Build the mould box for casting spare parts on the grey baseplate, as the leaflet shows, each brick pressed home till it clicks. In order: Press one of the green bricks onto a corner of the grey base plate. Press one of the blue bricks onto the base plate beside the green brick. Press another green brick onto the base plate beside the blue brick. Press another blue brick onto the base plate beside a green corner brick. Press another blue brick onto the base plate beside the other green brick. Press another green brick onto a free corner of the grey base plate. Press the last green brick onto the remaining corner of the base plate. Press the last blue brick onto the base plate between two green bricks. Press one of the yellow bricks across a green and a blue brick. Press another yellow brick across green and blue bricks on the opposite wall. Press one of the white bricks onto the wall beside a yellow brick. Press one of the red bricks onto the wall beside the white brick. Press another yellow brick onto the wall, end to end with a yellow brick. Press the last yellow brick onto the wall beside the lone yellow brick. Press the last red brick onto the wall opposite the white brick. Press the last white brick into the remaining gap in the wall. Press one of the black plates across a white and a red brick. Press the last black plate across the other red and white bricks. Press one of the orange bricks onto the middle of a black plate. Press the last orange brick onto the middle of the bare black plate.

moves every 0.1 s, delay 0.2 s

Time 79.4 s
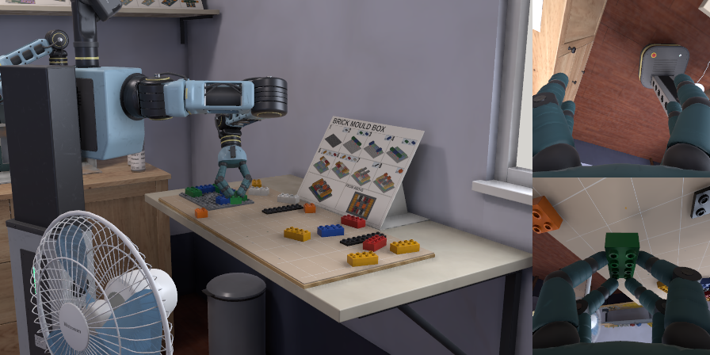C512 R476606677511588455598498521025t519480630i519521631m481512631r481489632e503535641 L329554766500600500583500445112t519566631i519434631m481434631r481566631e274533724

R462504554502480501500
R470507542502484501500e474503550
R479508529501488500500
R489506516501493500500
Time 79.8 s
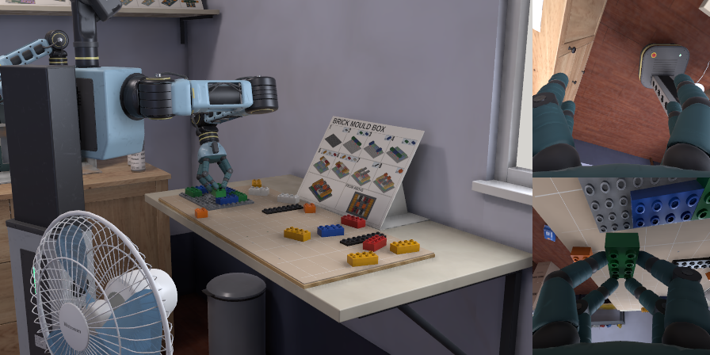C512 R463607698522589459589499545025t519480630i519521631m481512631r481489632e495537664 L328554766500600500583500445112t519566631i519434631m481434631r481566631e274533724

R495503506
hold
hold
R500500499
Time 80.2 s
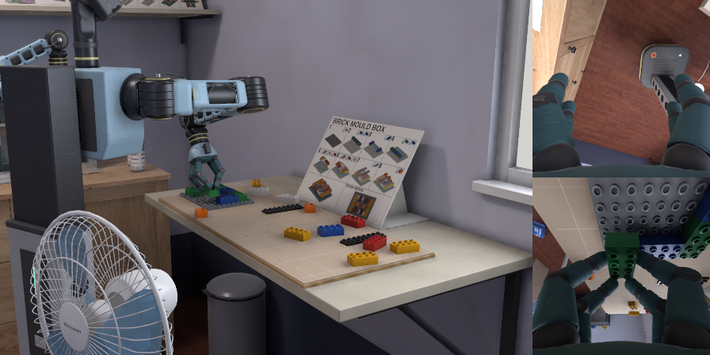C512 R459609704525589461585499552025t519480630i519521631m481512631r481489632e492537669 L328554766500600500583500445112t519566631i519434631m481434631r481566631e274533724

hold
R500502500500499500500
R501506500499498500500
R501509499498497500500
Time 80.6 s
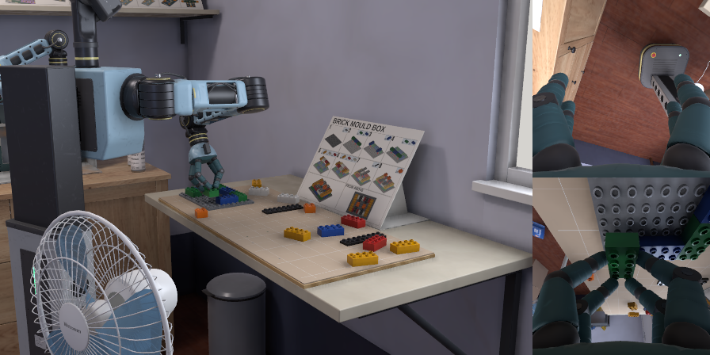C512 R458609704525589462585499552025t519480630i519521631m481512631r481489632e492537669 L328554766500600500583500445112t519566631i519434631m481434631r481566631e274533724

R501512499
R501511499
R501510499
R501508499
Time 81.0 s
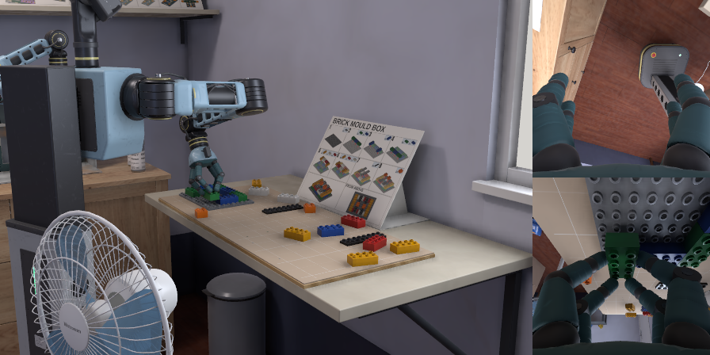C512 R459613704526588461584500555025t519480630i519521631m481512631r481489632e491539670 L328554766500600500583500445112t519566631i519434631m481434631r481566631e274533724

R501507499
R501507499
R501509499
R500511499
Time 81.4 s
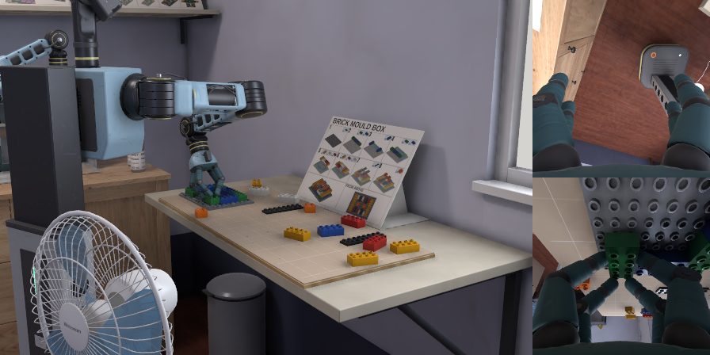C512 R459616705526588461584500555025t519480630i519521631m481512631r481489632e491540671 L328554766500600500583500445112t519566631i519434631m481434631r481566631e274533724

R501515499
R501517499
hold
hold
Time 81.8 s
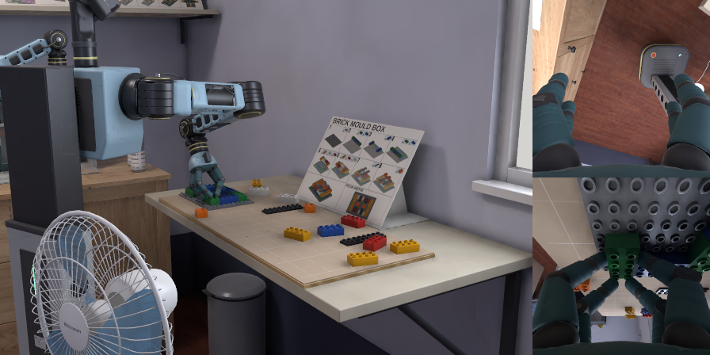C512 R459616705527588460584499555024t518481630i519522631m481512631r481489631e490541672 L328554765500600500583500445112t519566631i519434631m481434631r481566631e275533724

R502501501500500500500 L503500502
hold
hold
R502502501
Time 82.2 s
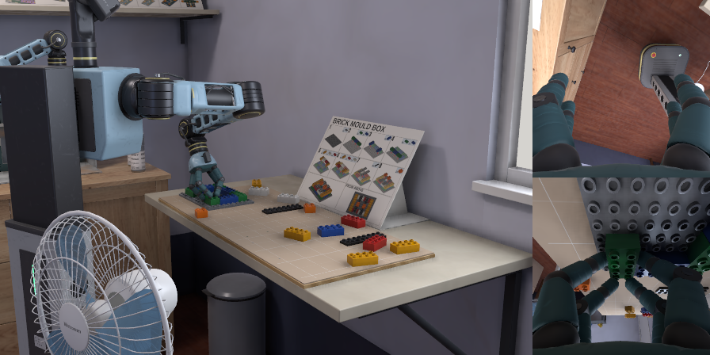C512 R459616705528588460584498555024t518481630i519522631m481512631r481489631e490541672 L328554766500600500583500445112t519566631i519434631m481434631r481566631e275533724

hold
R501501499
hold
R501500498
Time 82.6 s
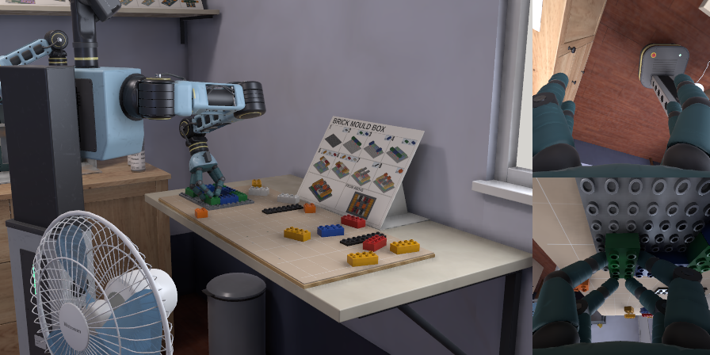C512 R459616705527588461584499555024t518481630i519522631m481512631r481489631e490541672 L328554766500600500583500445112t519566631i519434631m481434631r481566631e275533724

R501499498
hold
hold
R500501498
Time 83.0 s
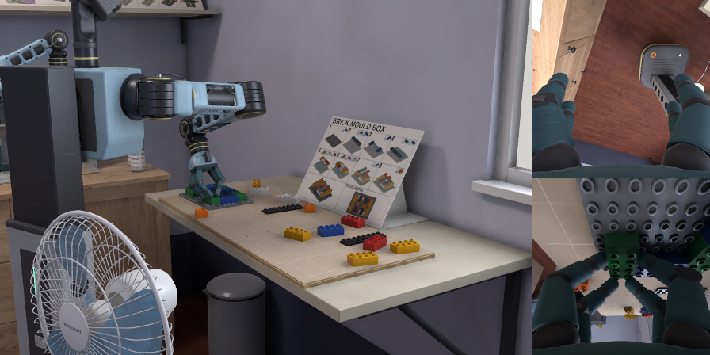C512 R459616705527588460584499555024t518481630i519522631m481512631r481489631e490540671 L328554766500600500583500445112t519566631i519434631m481434631r481566631e274533724

R500501497
hold
R501501497
R501502497
R501505497
R501509497
R501513498
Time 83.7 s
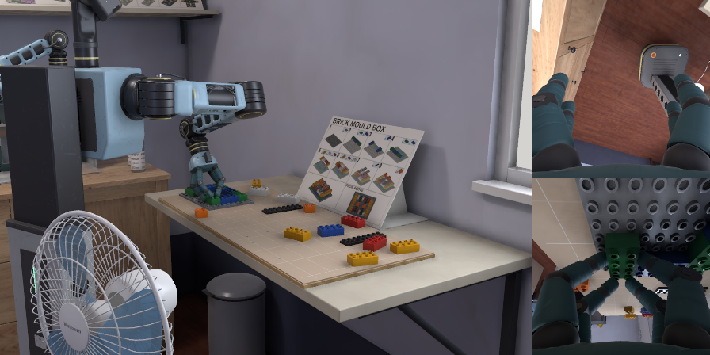C512 R459616705527588461584498555024t518481630i519522631m481512631r481489631e490541671 L328554766500600500583500445112t519566631i519434631m481434631r481566631e274533724

R500516498
hold
R501514498 L502500500
hold
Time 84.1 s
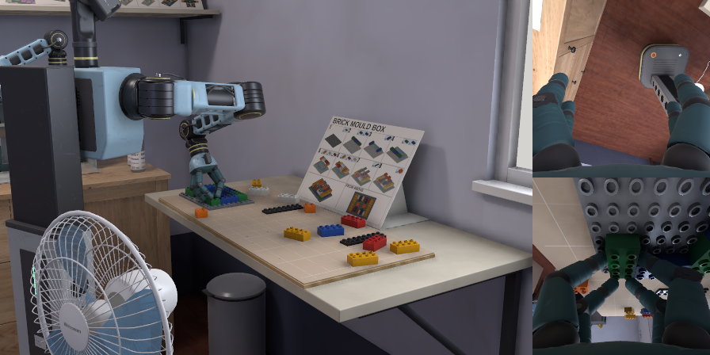C512 R459617705528588461584498555024t518481629i519522631m481513632r481489631e490541672 L328554765500600500583500445112t519566631i519434631m481434631r481566631e275533724

hold
R500507499494501497500t500512496i500479493m500479490r500520490
R500501500489501494500t500500501i500500501m500499500r500499500e483500520
R500499500489501494500t500498500i500502500m500502500r500498500
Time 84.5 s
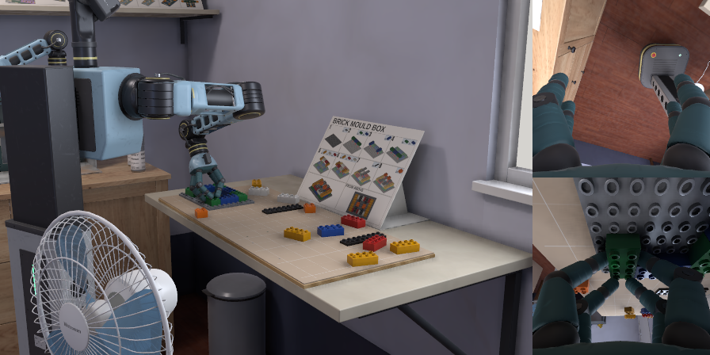C512 R459617705529587460584498554025t518481629i519522630m481513632r481489631e489541672 L328554765500600500583500445112t519566631i519434631m481434631r481566631e275533724

R500499500t500496500i500504500m500504500r500495500
Rt500489500i500510500m500518500r500482500
Rt500482501i500518500m500521500r500478500
Rt501481501i500519500m500517499r500481500
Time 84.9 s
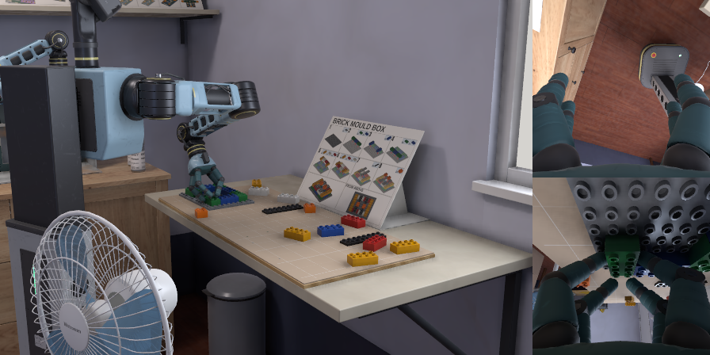C512 R459617705533581451584499554033t518476630i519526630m481517632r481485631e485541677 L328554766500600500583500445112t519566631i519434631m481434631r481566631e275533724

R500498498t501492501i500508500
R502490497501502501500t500502500i500497500e502490499
R507482494502506502500t500506500e511483489
R521477482505515503500
